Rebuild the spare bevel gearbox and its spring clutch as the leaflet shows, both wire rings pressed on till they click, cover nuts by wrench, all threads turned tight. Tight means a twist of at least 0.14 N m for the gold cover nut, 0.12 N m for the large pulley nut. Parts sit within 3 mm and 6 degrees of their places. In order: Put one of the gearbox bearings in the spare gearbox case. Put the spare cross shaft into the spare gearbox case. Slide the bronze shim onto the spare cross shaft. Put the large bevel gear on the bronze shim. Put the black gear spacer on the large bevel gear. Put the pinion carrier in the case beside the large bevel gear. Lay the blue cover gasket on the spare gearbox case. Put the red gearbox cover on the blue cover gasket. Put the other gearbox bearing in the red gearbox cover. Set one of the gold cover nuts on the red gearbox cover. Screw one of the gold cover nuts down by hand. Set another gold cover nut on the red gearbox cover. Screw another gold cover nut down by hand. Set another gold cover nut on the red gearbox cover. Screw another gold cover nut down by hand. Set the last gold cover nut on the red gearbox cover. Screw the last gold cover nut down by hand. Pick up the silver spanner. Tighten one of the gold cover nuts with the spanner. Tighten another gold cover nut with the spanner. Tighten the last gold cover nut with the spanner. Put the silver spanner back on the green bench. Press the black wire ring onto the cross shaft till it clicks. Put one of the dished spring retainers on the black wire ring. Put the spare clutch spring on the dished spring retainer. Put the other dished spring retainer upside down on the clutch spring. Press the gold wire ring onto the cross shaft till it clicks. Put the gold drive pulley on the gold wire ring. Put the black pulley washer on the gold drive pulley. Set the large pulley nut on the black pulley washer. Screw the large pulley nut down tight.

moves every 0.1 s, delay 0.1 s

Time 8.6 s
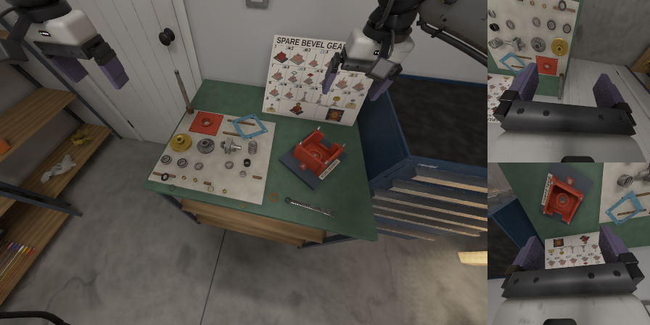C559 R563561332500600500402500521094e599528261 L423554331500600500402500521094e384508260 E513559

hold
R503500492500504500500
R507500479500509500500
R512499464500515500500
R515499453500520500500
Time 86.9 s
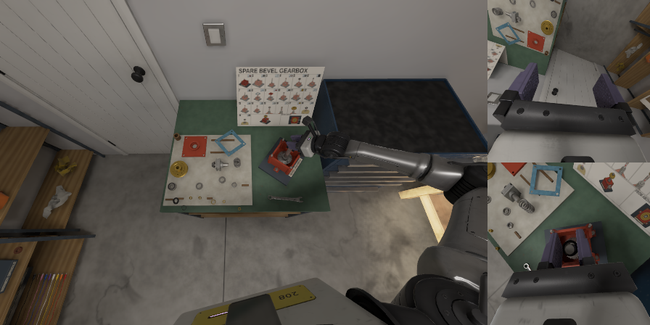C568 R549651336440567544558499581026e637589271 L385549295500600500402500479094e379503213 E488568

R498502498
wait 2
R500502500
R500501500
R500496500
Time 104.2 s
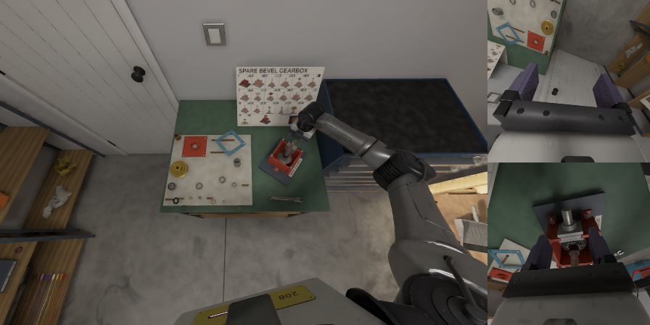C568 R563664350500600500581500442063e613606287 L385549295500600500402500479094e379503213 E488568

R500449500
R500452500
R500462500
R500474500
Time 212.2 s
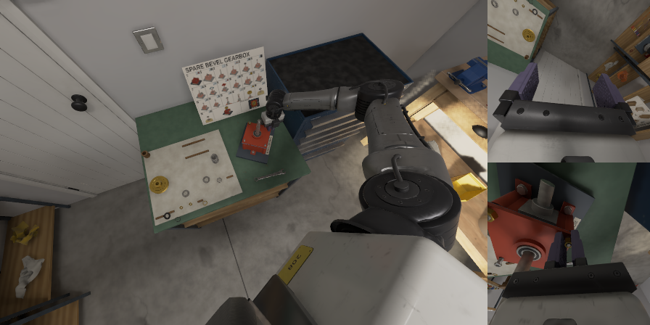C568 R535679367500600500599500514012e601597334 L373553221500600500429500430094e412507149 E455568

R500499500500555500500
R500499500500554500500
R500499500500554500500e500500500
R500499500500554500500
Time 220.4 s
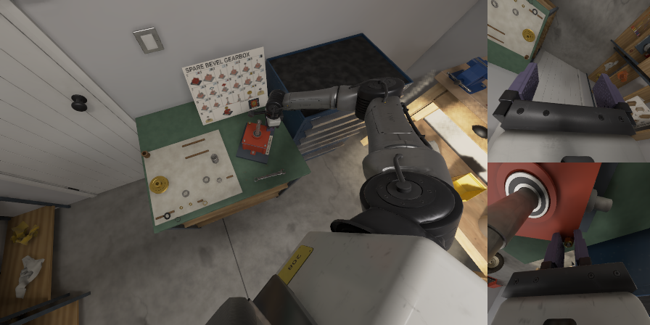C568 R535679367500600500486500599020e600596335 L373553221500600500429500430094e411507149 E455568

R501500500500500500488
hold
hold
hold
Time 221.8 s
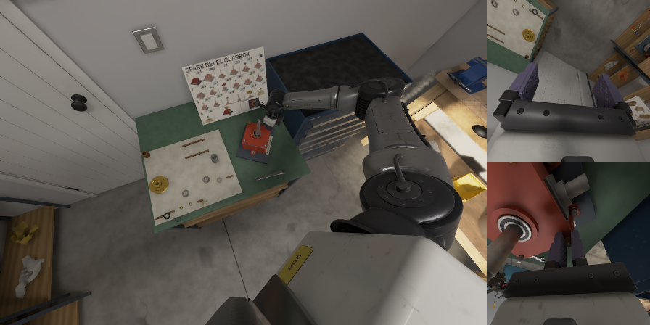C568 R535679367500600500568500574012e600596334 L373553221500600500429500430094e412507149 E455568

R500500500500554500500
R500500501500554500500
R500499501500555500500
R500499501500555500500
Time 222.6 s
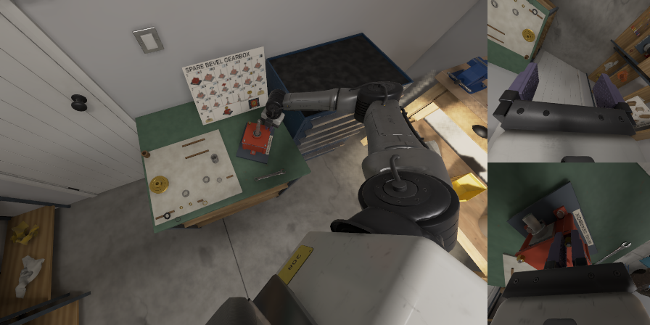C568 R535679367500600500574500432012e601598333 L373553221500600500429500430094e412507149 E455568

R501499501500554500500
R501499500500551500510
R501499500500533500508
hold
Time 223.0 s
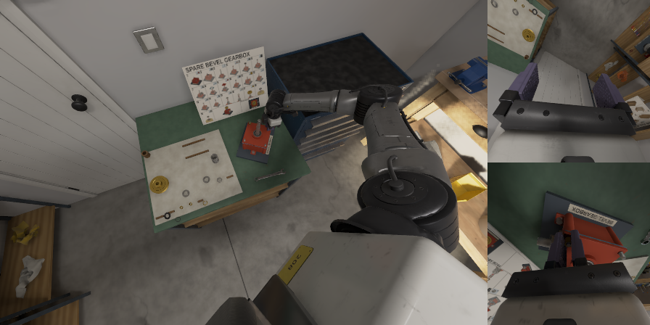C568 R535679367500600500516500401015e601600332 L373553221500600500429500430094e412507149 E455568

R500499500500502500500
R499500500500496500500
R499501500500478500500
R500501500500458500500
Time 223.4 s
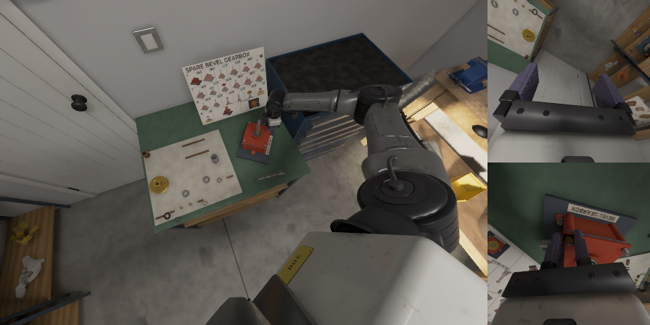C568 R535679367500600500526500403020e601600333 L373553221500600500429500430094e412507149 E455568

R500500499500447500500
R500500500500446500500e499494503
R500500500500446500500
R500499501500445500500
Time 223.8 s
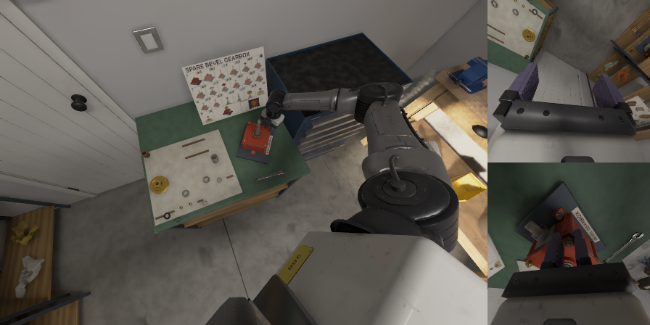C568 R535679367500600500586500448020e601598334 L373553221500600500429500430094e412507149 E455568

R500499500500445500500
R501500500500446500500
R501500500500446500500
R500500500500446500500
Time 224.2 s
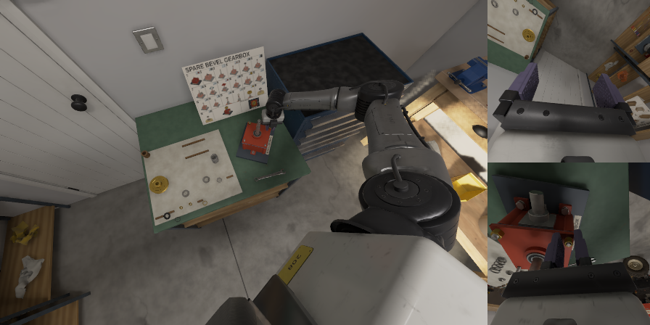C568 R535679367500600500597500524020e601597334 L373553221500600500429500430094e412507149 E455568

R500500500500446500500
R500500500500445500500
R500500500500446500500e499495502
R500500500500446500500
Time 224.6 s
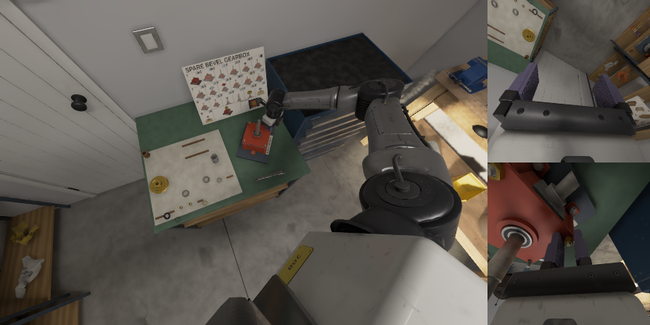C568 R535679367500600500551500586020e600596334 L373553221500600500429500430094e412507149 E455568

R500500500500446500500
R500500500500449500500
R500500500500467500500
hold
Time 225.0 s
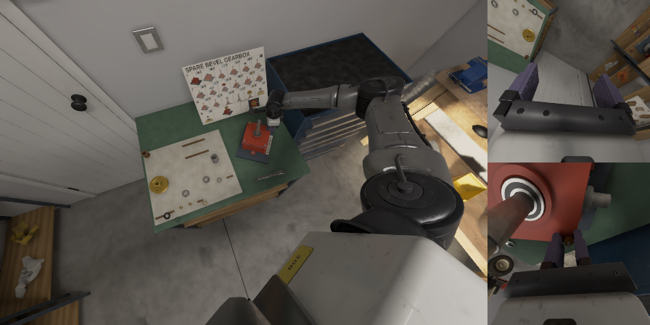C568 R535679367500600500487500599020e600595335 L373553221500600500429500430094e412507149 E455568

R500500500500498500500
R500500500500500500487
hold
hold
hold
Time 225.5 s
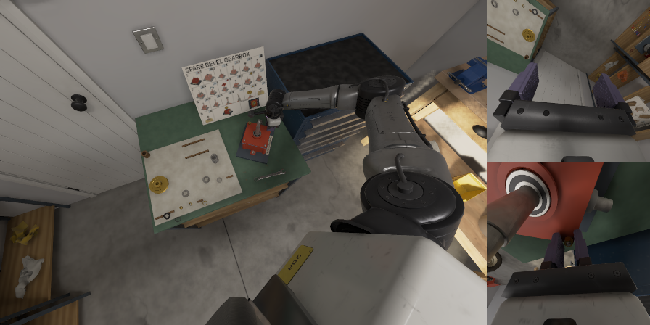C568 R535679367500600500485500599017e600595335 L373553221500600500429500430094e412507149 E455568

hold
hold
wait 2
R500500500500522500500
R500500500500544500500
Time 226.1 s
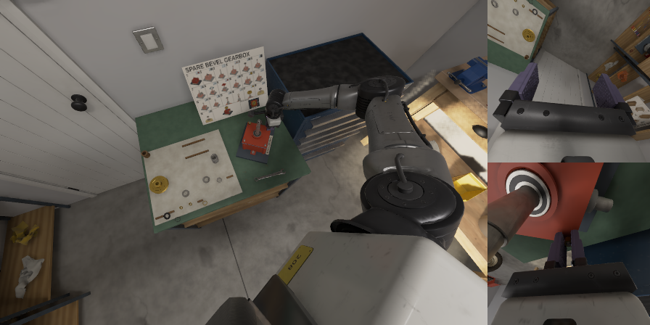C568 R535679367500600500488500599012e600595335 L373553221500600500429500430094e412507149 E455568

R500500500500553500500
R500500500500554500500
R500500500500554500500e500500500
R500500500500555500500
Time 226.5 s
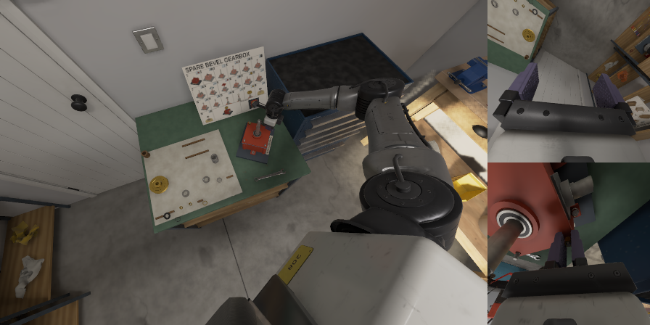C568 R535679367500600500560500580012e600596334 L373553221500600500429500430094e412507149 E455568

R500500500500555500500
R500500500500554500500
R500500500500554500500
R500500500500554500500
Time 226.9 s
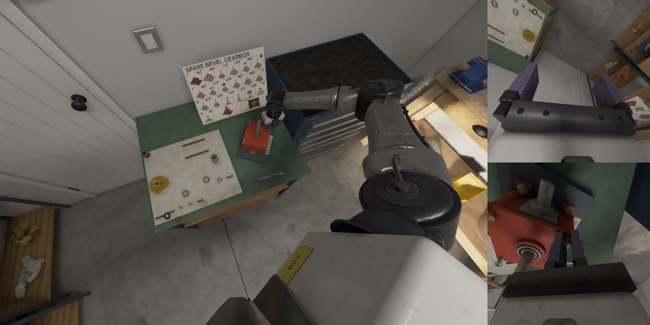C568 R535679367500600500599500514012e601597334 L373553221500600500429500430094e412507149 E455568

R500500500500554500500
R500500500500555500500
R500500500500555500500
R500500500500554500500e500500500
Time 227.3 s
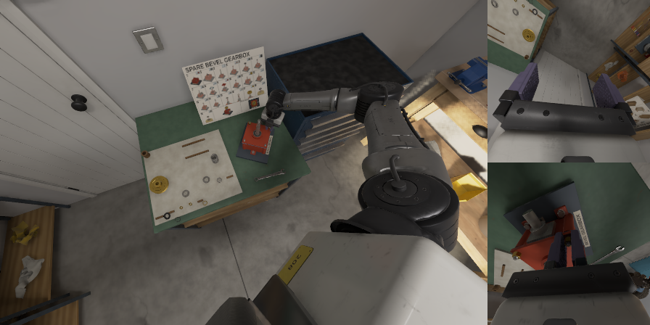C568 R535679367500600500580500440012e601599333 L373553221500600500429500430094e412507149 E455568

R500500500500554500500
R500500500500551500510
R500500500500533500508
R500499500500513500500
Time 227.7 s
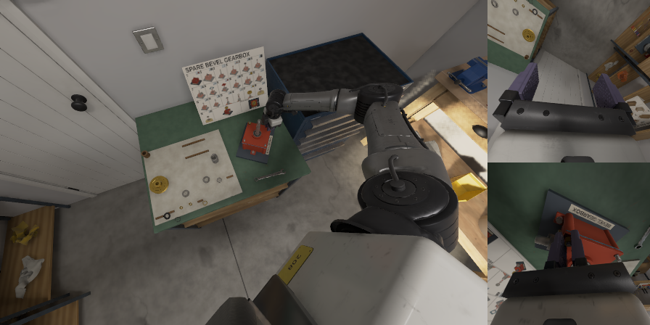C568 R535679367500600500519500402012e601599333 L373553221500600500429500430094e412507149 E455568

hold
R500500500500496500500
R500500500500478500500
R500500500500458500500
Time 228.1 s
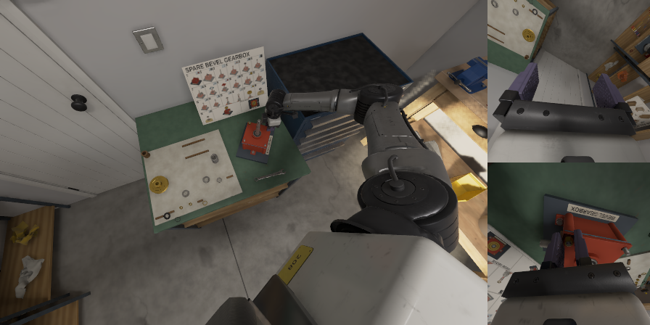C568 R535679367500600500519500402020e601599333 L373553221500600500429500430094e412507149 E455568

R500500500500448500500
R500500500500446500500
R500500500500445500500
R500500500500445500500
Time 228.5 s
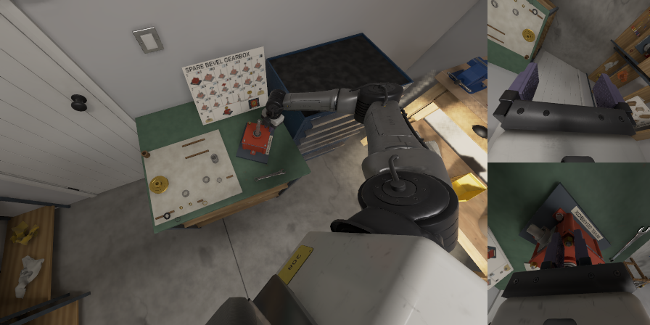C568 R535679367500600500580500440020e601598333 L373553221500600500429500430094e412507149 E455568

R501500500500446500500
R500500500500446500500e499494502
R500500501500446500500
R500500501500445500500
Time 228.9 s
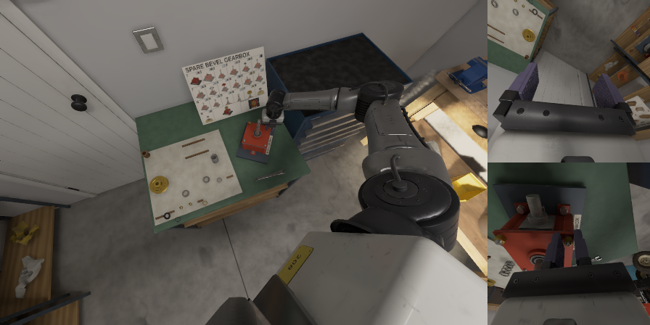C568 R535679366500600500599500515020e600597334 L373553221500600500429500430094e412507149 E455568

R500500500500445500500
R500500499500446500500
R500500500500446500500
R500500500500446500500
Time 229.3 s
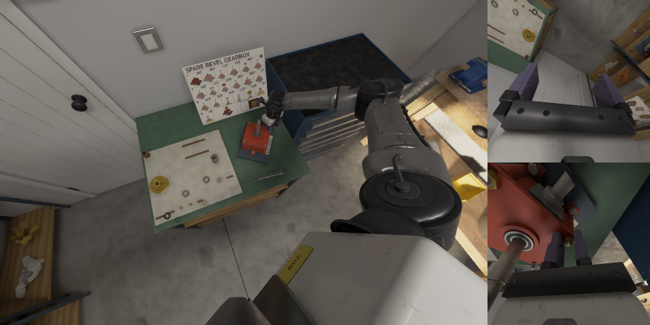C568 R535679367500600500559500580020e600596334 L373553221500600500429500430094e411507149 E455568

R500500500500446500500
R500500500500449500500
R500500500500467500500
hold
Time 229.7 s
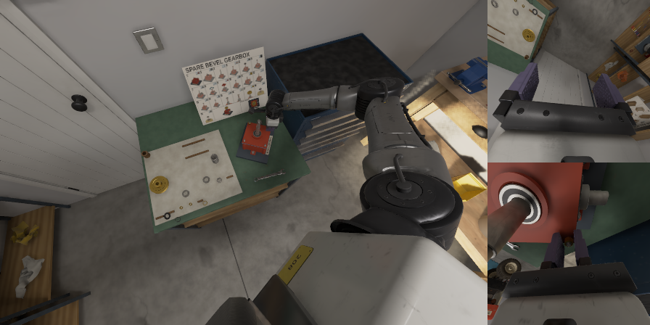C568 R535679367500600500490500599020e600596335 L373553221500600500429500430094e411507149 E455568

hold
R501500500500500500487
hold
R500500500
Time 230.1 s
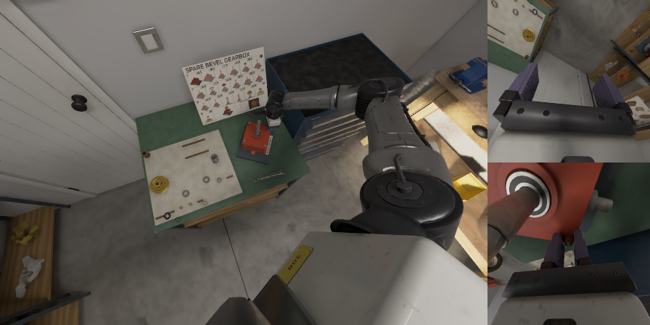C568 R535679367500600500485500599020e600595335 L373553221500600500429500430094e411507149 E455568

hold
hold
hold
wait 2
R499500500500522500500
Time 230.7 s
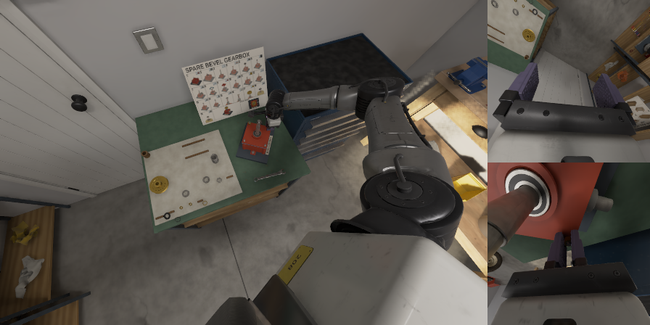C568 R535679367500600500485500599012e600596335 L373553221500600500429500430094e411507149 E455568

R499500500500544500500e499499501
R499500500500554500500
R499500500500554500500
R499500500500554500500
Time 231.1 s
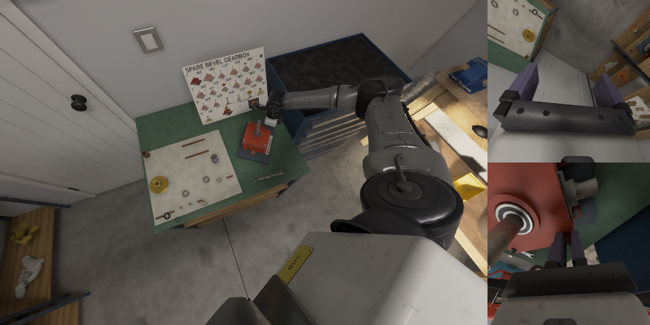C568 R535679366501600500552500586012e600596335 L373553221500600500429500430094e411507149 E455568

R500500501500555501500
R500500501500555500500
R500500501500554500500
R500500501501554500500
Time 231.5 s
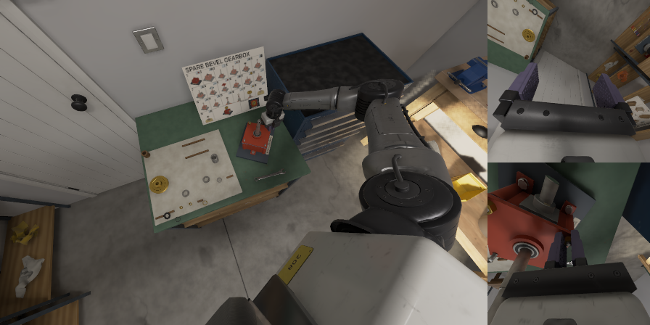C568 R535679366500600499597500524012e600597334 L373553221500600500429500430094e412507149 E455568

R500500501501554500500
R500500501500555500500
R500500501500554500500e500500500
R500499501500554500500
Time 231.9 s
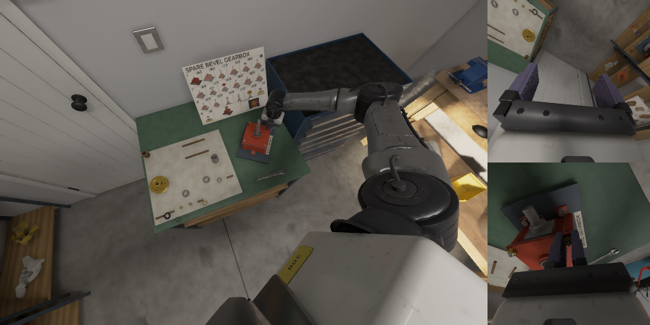C568 R535679366500600500585500448012e601598333 L373553221500600500429500430094e412507149 E455568

R501499501500554500500
R501499501500555500500
R501499501500551500510
R501499500500533500508
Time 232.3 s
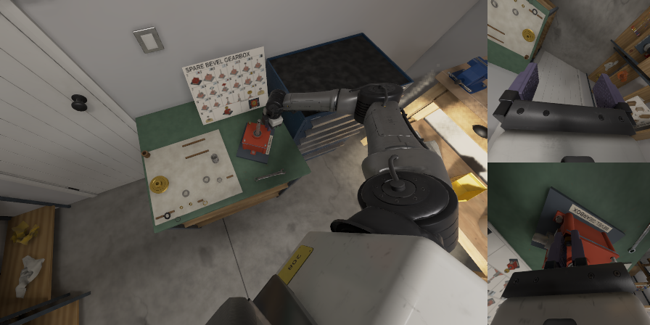C568 R535679367500600500525500403012e601599333 L373553221500600500429500430094e412507149 E455568

hold
hold
R500500500500496500500
R499501500500478500500
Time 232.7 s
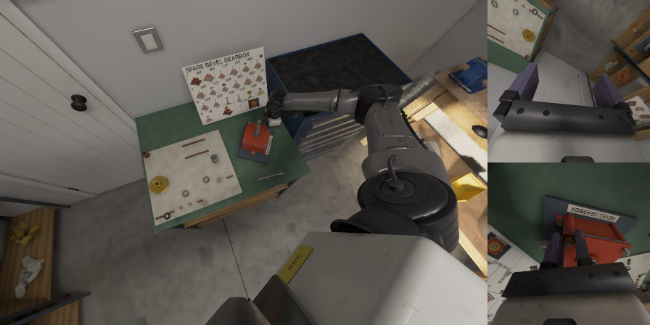C568 R535679367500600500516500401020e601599333 L373553221500600500429500430094e412507149 E455568

R500500500500458500500
R500500500500448500500
R500500500500446500500
R500500500500446500500
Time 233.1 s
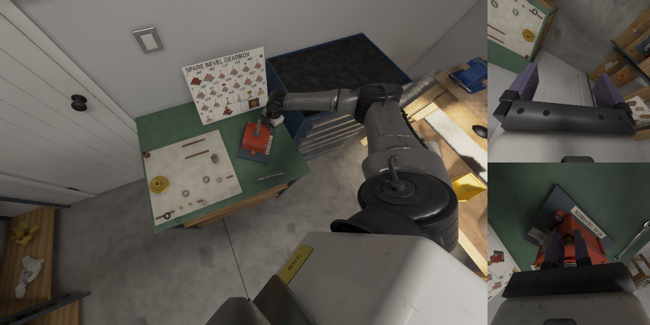C568 R535679367500600500574500433020e601599333 L373553221500600500429500430094e412507149 E455568

R500500500500446500500
R500500500500446500500e498494503
R500500500500445500500
R500499501501446500500
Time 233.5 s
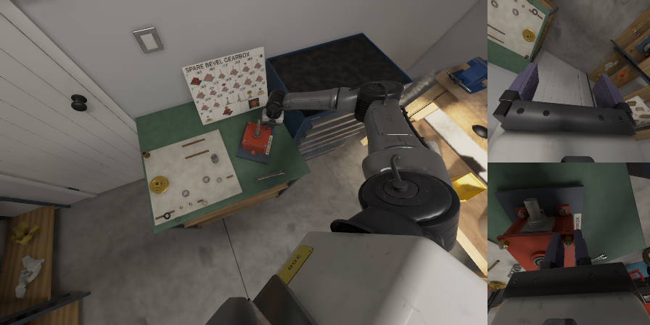C568 R535679367500600500600500505020e600597334 L373553221500600500429500430094e412507149 E455568

R500500500500446500500
R500500499500445500500
R500500500500446500500
R500500500500446500500
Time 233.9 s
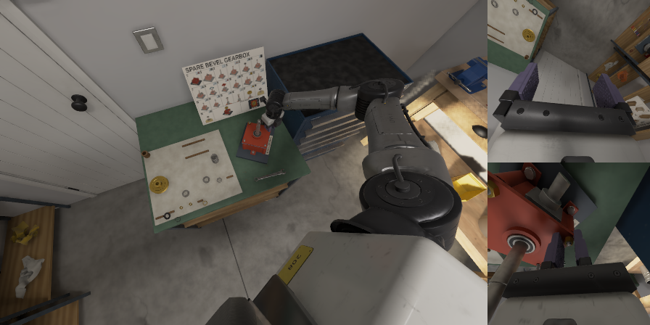C568 R535679367500600500567500574020e600596334 L373553221500600500429500430094e412507149 E455568

R500500500500446500500
R500500500500445500500
R500500500500449500500
R500500500500467500500
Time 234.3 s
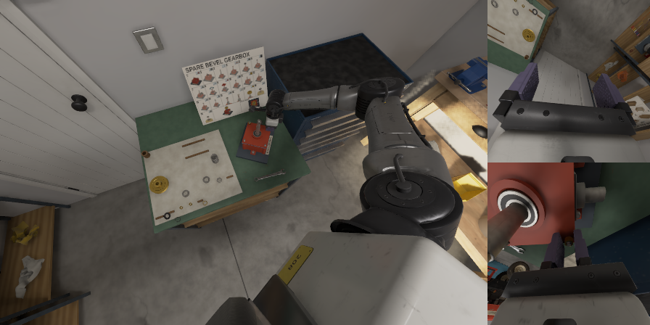C568 R535679367500600500496500600020e600596335 L373553221500600500429500430094e412507149 E455568

hold
R501500500500498500500
R500500500500500500487
R500500500
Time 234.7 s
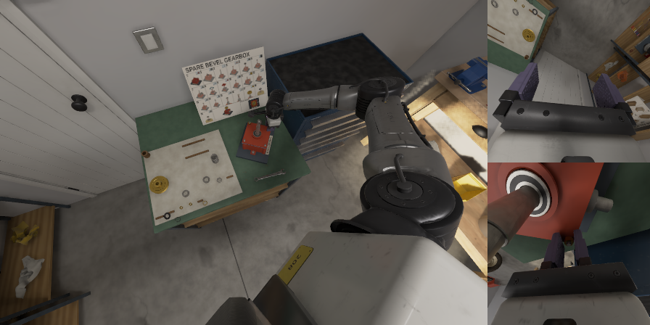C568 R535679366500600500485500599020e600595335 L373553221500600500429500430094e412507149 E455568

hold
hold
hold
hold
hold
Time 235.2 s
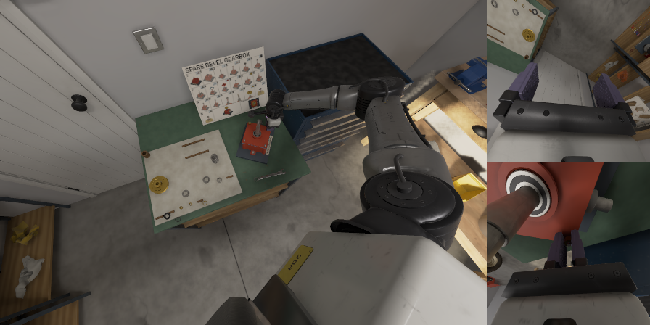C568 R535679367500600500485500599012e600595335 L373553221500600500429500430094e412507149 E455568

hold
R500500500500522500500
R500500500500544500500e499499501
R500500500500554500500
R500500500500554500500
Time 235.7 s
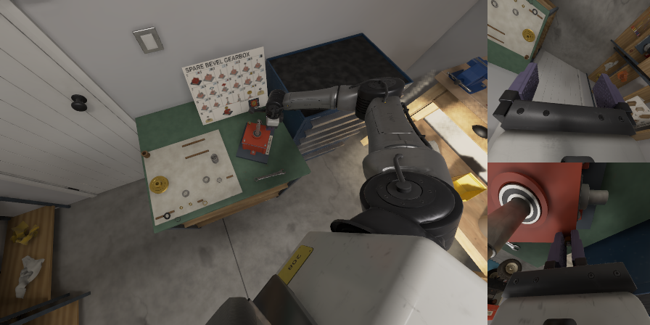C568 R535679367500600500525500597012e600595335 L373553221500600500429500430094e412507149 E455568

R500500500500554500500
R500500500500554500500
R500500500500555500500
R500500500500555500500
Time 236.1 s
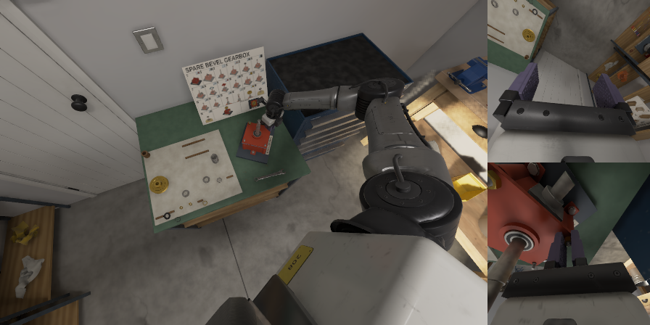C568 R535679367500600500586500551012e600597334 L373553221500600500429500430094e412507149 E455568

R500500500500554500500
R500500500500554500500
R500500500500554500500
R500500500500554500500e500500500
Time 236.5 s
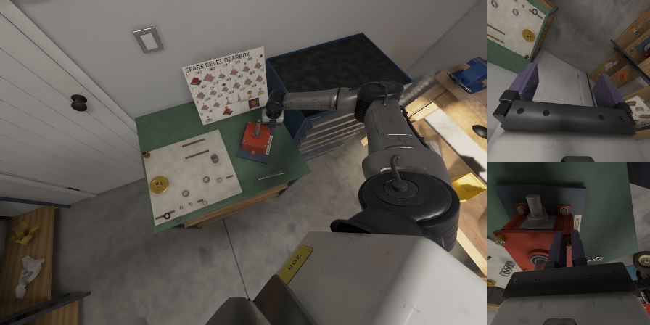C568 R535679367500600500597500475012e601598333 L373553221500600500429500430094e412507149 E455568

R500500500500554500500
R500500500500555500500
R500500500500555500500
R500500500500551500510
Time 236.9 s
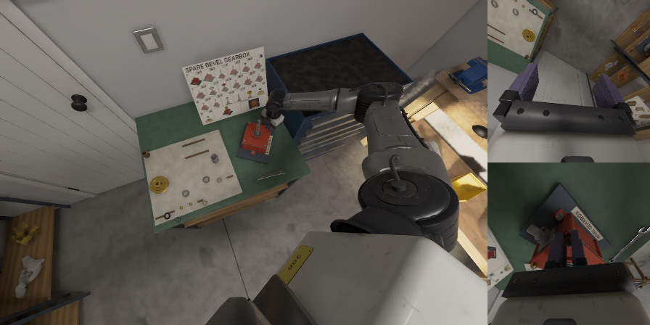C568 R535679367500600500551500414012e601599333 L373553221500600500429500430094e412507149 E455568

R500500500500533500508
hold
hold
R500500500500496500500
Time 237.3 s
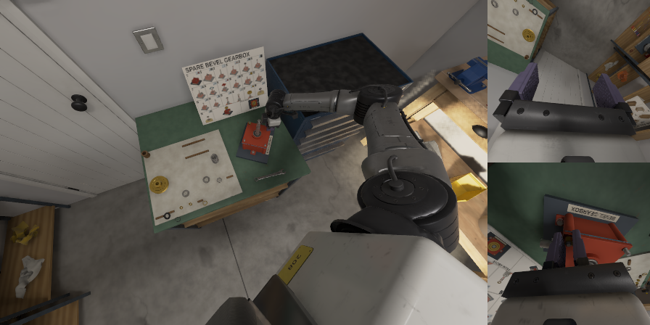C568 R535679367500600500514500401020e601600333 L373553221500600500429500430094e412507149 E455568

R500500500500478500500
R500500500500458500500
R500499500500448500500
R500500500500446500500
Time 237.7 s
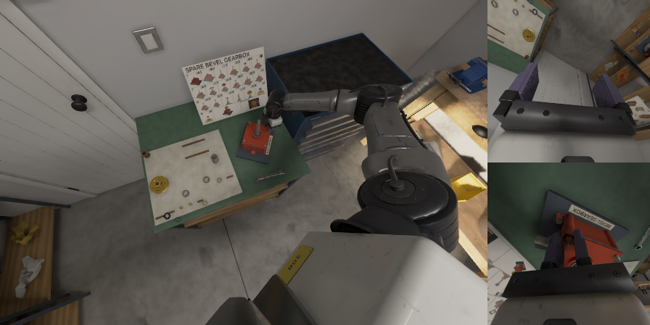C568 R535679367500600500552500414020e601599333 L373553221500600500429500430094e412507149 E455568

R500500500500446500500
R500500500500446500500e498494503
R500499500500445500500
R500500501500445500500
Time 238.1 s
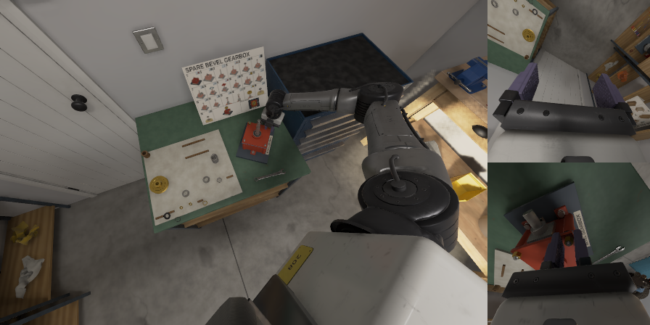C568 R535679366500600500597500476020e601597334 L373553221500600500429500430094e412507149 E455568

R500500500500446500500
R500500500500446500500
R500500500500446500500
R500500500500446500500
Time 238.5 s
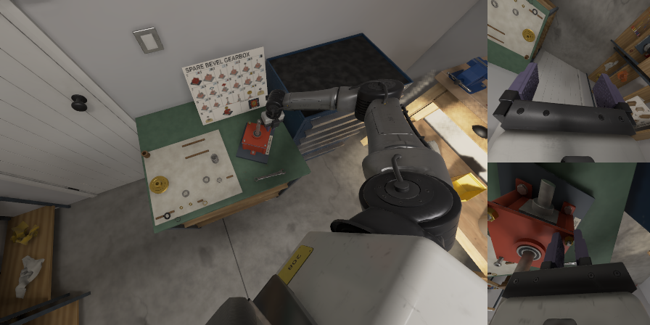C568 R535679367500600500586500551020e600597334 L373553221500600500429500430094e412507149 E455568

R500500500500445500500
R501500500500446500500
R501500500500446500500
R500500500500449500500
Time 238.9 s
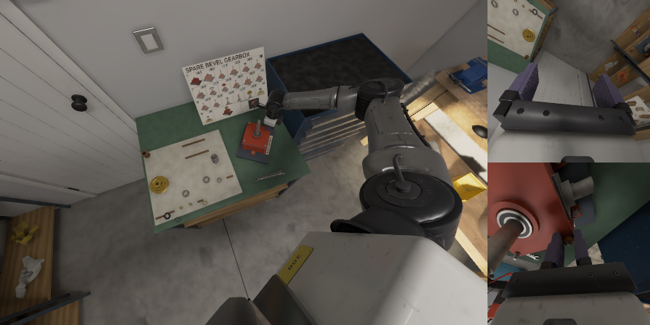C568 R535679367500600500524500597020e600596334 L373553221500600500429500430094e411507149 E455568

R500500500500467500500
R500500500
hold
R500500500500500500487
